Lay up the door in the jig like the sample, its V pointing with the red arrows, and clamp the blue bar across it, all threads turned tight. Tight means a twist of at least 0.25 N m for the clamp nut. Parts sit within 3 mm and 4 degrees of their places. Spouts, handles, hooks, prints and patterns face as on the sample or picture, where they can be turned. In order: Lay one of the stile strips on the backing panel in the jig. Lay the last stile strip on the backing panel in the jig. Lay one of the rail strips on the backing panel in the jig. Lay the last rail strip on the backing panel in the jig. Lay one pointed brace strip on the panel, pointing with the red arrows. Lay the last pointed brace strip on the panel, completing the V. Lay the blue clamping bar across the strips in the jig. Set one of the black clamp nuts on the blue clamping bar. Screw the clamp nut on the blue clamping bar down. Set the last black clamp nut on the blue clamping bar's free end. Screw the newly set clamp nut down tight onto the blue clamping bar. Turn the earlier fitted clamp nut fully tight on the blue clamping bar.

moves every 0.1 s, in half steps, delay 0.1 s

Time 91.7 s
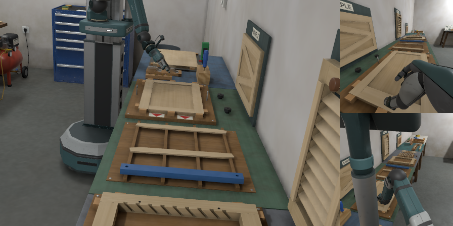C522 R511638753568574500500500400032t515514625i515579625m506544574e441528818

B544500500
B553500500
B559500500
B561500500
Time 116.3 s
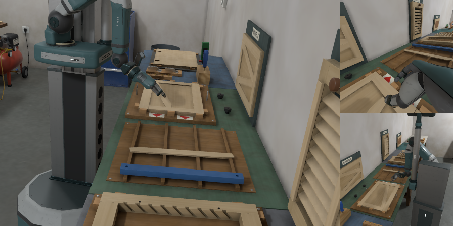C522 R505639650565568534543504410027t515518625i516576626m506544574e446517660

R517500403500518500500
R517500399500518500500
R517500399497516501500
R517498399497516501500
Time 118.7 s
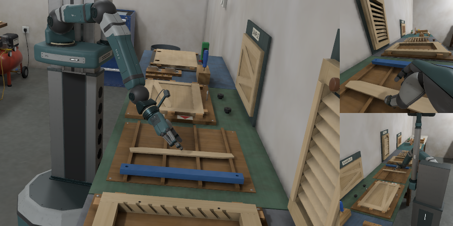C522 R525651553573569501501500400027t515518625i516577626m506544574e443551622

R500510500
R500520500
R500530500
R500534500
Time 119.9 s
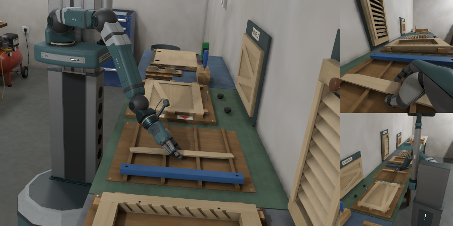C522 R525660553573569501501500400024t515520625i515574626m506544574e444559621

Rt500505500i500493500
Rt500504499i501496499
Rt500508498i501492498m500500498
Rt501513497i502487496m500500497
Rm500500497
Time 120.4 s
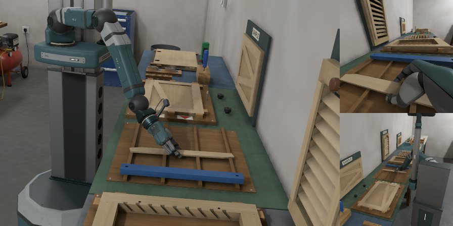C522 R525660553573569501501500400019t515522624i515569626m507544573e444559621

Rt501513497m500500497
Rm500500497
Rm500500497
hold
Rm500500497
hold
R500488500
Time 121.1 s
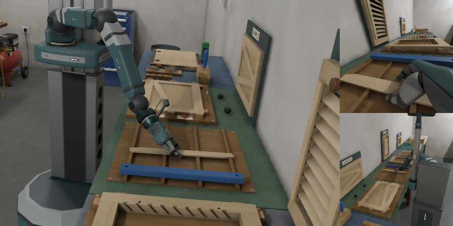C522 R525660553573569501501500400018t515523624i515569625m507544567e444559621

R500470500m500500497
R497446501
R497426501
R500416500m500501499
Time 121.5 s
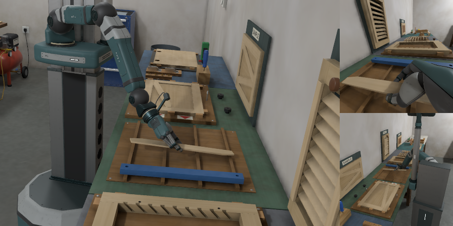C522 R525652553573569501501500400018t515523624i515569625m507544564e443553622

R500418500
R502436501
R502458501
R502480501
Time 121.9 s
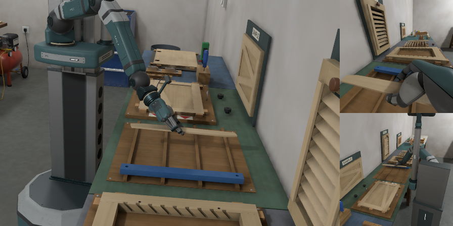C522 R525636553573569501501500400018t515523624i515569625m507545563e441541625

hold
hold
hold
R495500513
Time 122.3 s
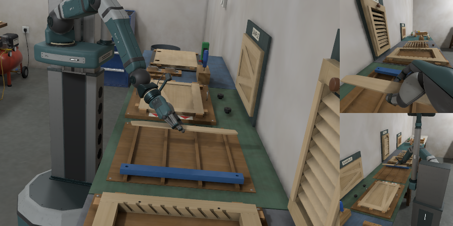C522 R525635553573569501501500400018t515523624i515569625m507545563e440539625

R490498530501498498500t502512497
R482498555500496500500
R478498575500494500500
R472500590500492500500
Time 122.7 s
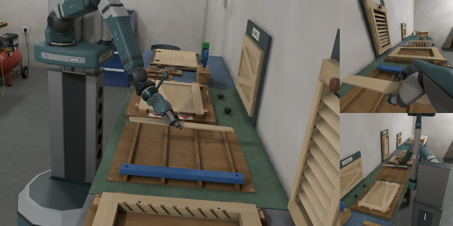C522 R522635562573569503503500400019t515523624i515569625m507545563e440535628

R471500598500492500500
R472498601500490500500
R472500601500490500500
R471500603500488500500
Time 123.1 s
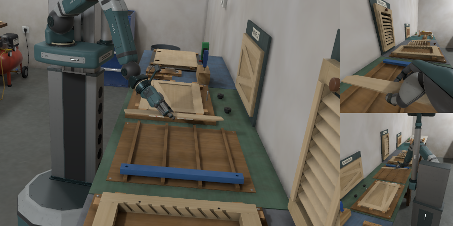C522 R515635582573568507510500400019t516523624i515568625m507545563e439526634

R471500603500488500500
R474500602502488501500
R474500602502488501500
R474500597500486500500
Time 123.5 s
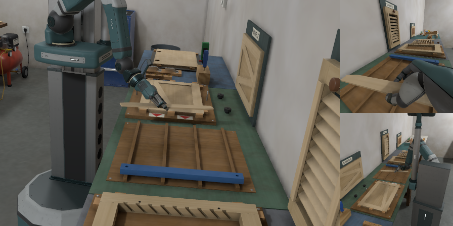C522 R508635604572569513518500402019t516523624i515568625m507545563e439519642

R477498588500488500500
R486498566500490500500
R492500542500494500500
R496502520
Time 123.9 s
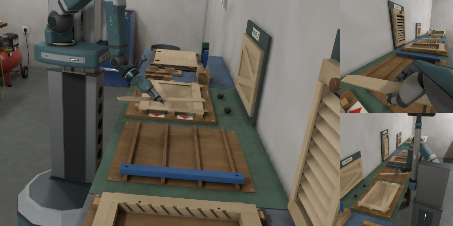C522 R504634620570569518526499403019t516523624i515568625m507545563e439515648

hold
hold
R501498503502500501500
hold
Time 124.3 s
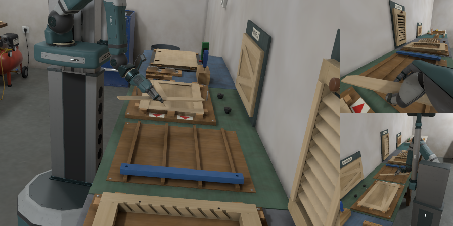C522 R503635622570568519527500404019t516523624i515568625m507545563e439515649

hold
R500500500
B502500505
B506500513
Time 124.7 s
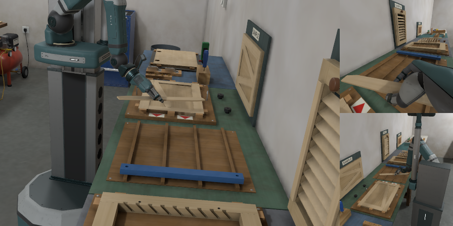C522 R504634622570569520527500404019t516523624i515568625m507545563e439515649

B510500523
R500500500 B514500531
B517501540
B521501548
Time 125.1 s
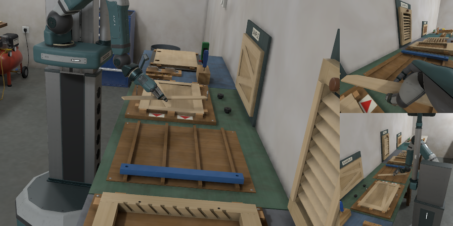C522 R508634627568569525534500406019t516523624i515568625m507545563e442515648

R502500501 B524501554
B527501560
B530502567
B532502572
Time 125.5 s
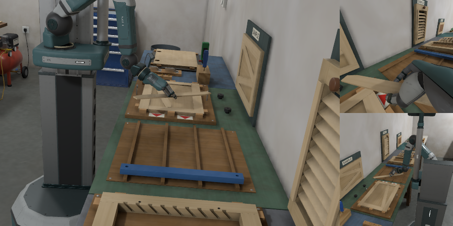C522 R518635638563568537550500413019t516523624i515568625m507545563e448515648

B533502575
B534502578
R499500502 B535503580
B535503581
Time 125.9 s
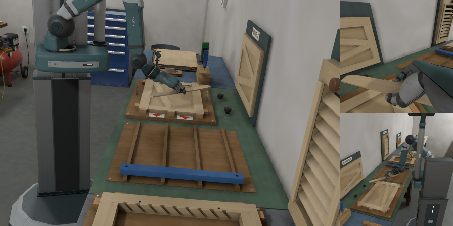C522 R527635655553568550569500427019t516523624i515568625m507545563e456515648

B535503579
B534503577
B533503574
B532502571
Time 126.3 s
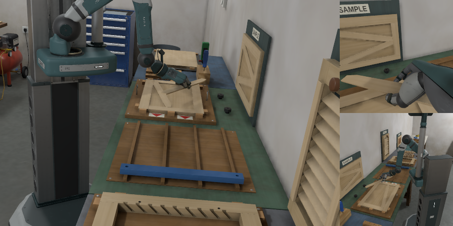C522 R531635675539568562584500446019t516523624i515568625m507545563e465515651

B530502566
B527502562
B524502556
R500498500 B521502547
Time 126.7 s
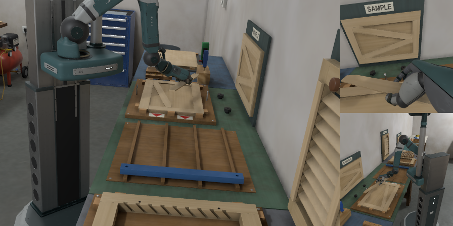C522 R532635691526568568593500464019t516523624i515568625m507545563e471515655

B518501539
R498498499501500498500 B514501531
R498500499 B510501524
B506501515
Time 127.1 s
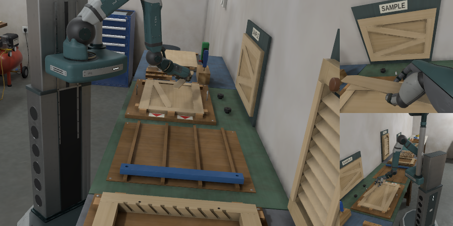C522 R531634700518568571597500475019t516523624i515568625m507545563e475515658

R501500498
hold
hold
hold
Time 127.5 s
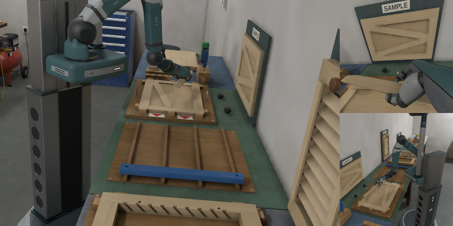C522 R531635701518568571597500476019t516523624i515568625m507545563e476515658

hold
hold
R499510491500502500500 B500500500
R502524486
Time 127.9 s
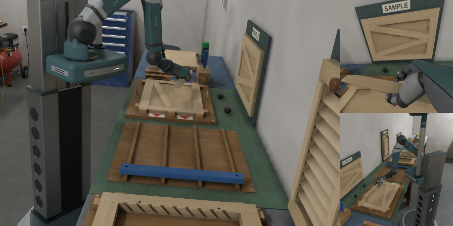C522 R531635701518568571597500476019t516523624i515568625m507545563e476515658

R501548487500502500500
R501568496
R501562498
R501542498
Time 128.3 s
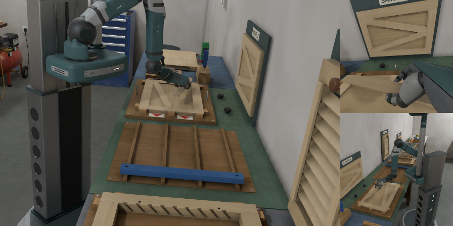C522 R531646699518568571597500475019t516523624i515568625m507545563e482524661

R499520497
hold
hold
hold
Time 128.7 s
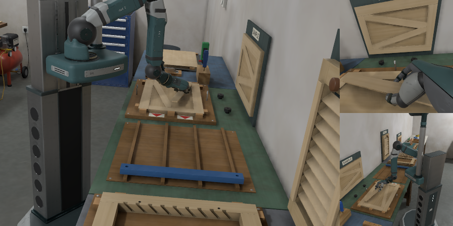C522 R531650699519568571597500475019t516523624i515568625m507545563e485529662

hold
R500506500501500498500
R500514500499500497500
R501520498499498497500
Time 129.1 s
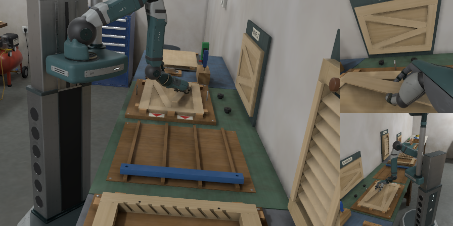C522 R531651699519568571597499475019t516523624i515568625m507545563e486530663

R501522498499498497500
R499516502
R500508506499500502500
R500502506501500503500
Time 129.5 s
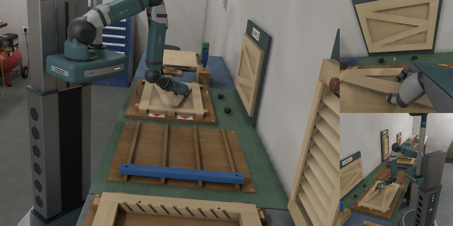C522 R531655699519568570597498476019t516523624i515568625m507545563e488534664

R500500504501500503500
Rt500512498
hold
hold
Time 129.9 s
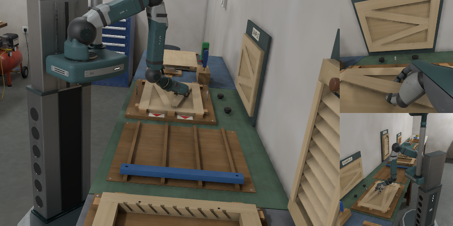C522 R531655700518568571597499476019t516523624i515568625m507545563e487534664

R500502500
R498504499
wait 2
R500502500t499509498i501490498
R500498500t500503500i501497500
R500486500t500499500i500501500
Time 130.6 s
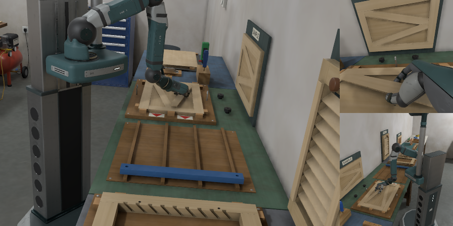C522 R531655700518568571597499476019t516523624i515569625m507545563e487534664

R500470500t500497500i500503500
R498444499t501497500i500503500
R500428500
R500438500t500499500i500502500m500499504
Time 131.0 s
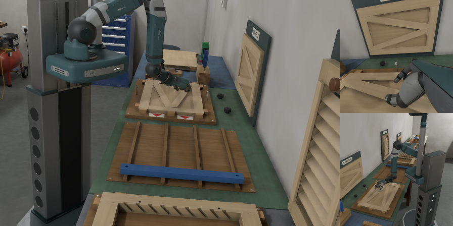C522 R531646700518568571597499476023t516520624i515572626m507545563e484528662

R500460500m500500506
R500480500m500500506
Rm500500506
Rm500499505
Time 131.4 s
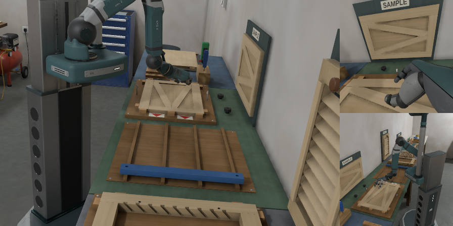C522 R531639700518568571597499476024t516520624i515574626m507544569e479519659

Rt499500500m500499504
B500500499
B498500493
B493500483
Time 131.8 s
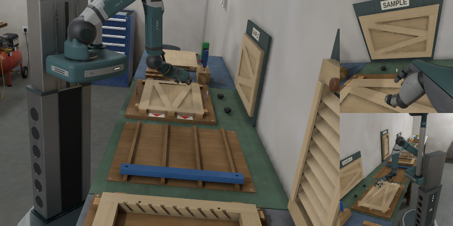C522 R531639700518568571597499476024t515520624i515574626m507543574e479519659

B488500470
R500498500 B484501459
B480501449
R501500498500500500500 B477501442
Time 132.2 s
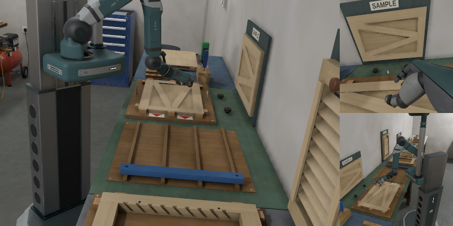C522 R533639690526568568594499465024t515520624i515574626m507543574e477519656

R498500499 B475501435
B473502428
R501500498 B471502425
B471502425
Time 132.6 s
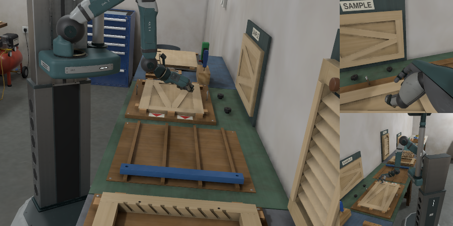C522 R534639671539568561585499447024t515520624i515574626m507543574e472519650

B472502427
B473502429
B475502435
B478501442
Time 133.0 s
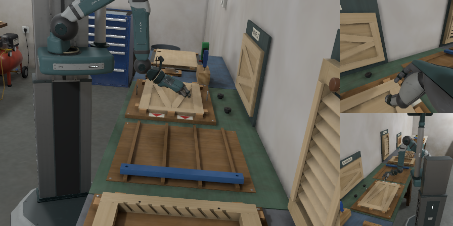C522 R530639652552568551571499429024t515520624i515574626m507543574e465519645

B481501451
B485501460
B490501471
R500500500 B495501484
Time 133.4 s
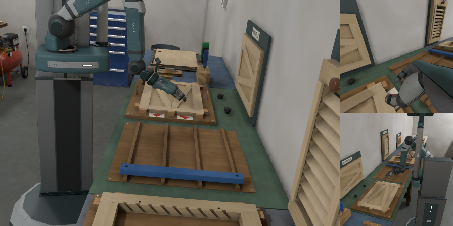C522 R525639641559568543560499420024t515520624i515574626m507543574e460519642

R499500502
hold
hold
R499500487500502500500t500498500i500502500 B500500500
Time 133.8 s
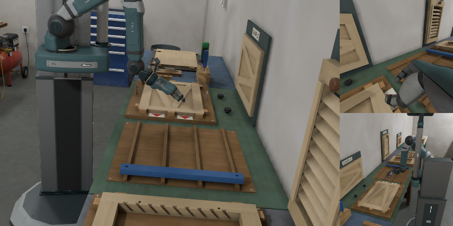C522 R525639640559568543559499419024t515520624i515574626m507543574e459519642

R499500470500506500500
R499500444499512502500t500498500i500502500
R500498420499516502500
R500498403499520502500
